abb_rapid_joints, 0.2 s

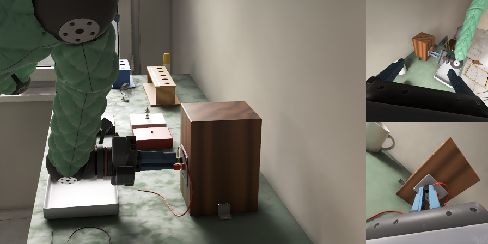R joints 122 20 -139 134 10 -96 -101, 706 -51 90, 100 0 -5, 4 -53 85, 11. L joints 56 64 -15 135 -81 69 -2, 565 235 335, 50 -74 -46, -86 -46 -21, 110. Torso joints 461. Base. Camera 549 -1154 537, 16 94 -31, 99 -16 0
T_ROB_R: MoveAbsJ [122.5,19.6,-138.6,134.4,9.9,-96.0,-101.2], vmax, fine, tool0;
T_ROB_R: g_MoveTo 11.1;
T_ROB_L: MoveAbsJ [56.1,63.7,-15.2,135.3,-80.9,68.9,-1.8], vmax, fine, tool0;
T_ROB_L: g_MoveTo 110.0;
Set_torso [460.7];
Set_base [0.0,0.0,0.0];

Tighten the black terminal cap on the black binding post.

T_ROB_R: MoveAbsJ [114.3,26.9,-129.9,134.3,5.1,-97.3,-83.3], vmax, fine, tool0;
T_ROB_R: g_MoveTo 0.3;
T_ROB_L: MoveAbsJ [55.9,63.9,-14.9,135.4,-80.7,68.8,-1.9], vmax, fine, tool0;
Set_base [-0.1,0.1,0.0];
